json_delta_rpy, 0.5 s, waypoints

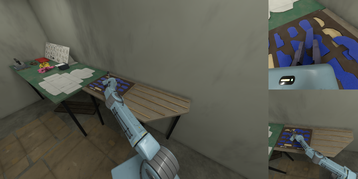R 954 26 66, 94 4 -33, 9 -99 14, 23. Head -26 38. Camera 18 147 620, 71 -35 -62, -44 -90 0

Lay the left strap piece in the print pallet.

{"arm": {"position": {"x": -33.7, "y": -64.1, "z": 4.4}, "rotation": {"roll": -0.1, "pitch": 0.6, "yaw": 6.1}, "grip": 0.23}}
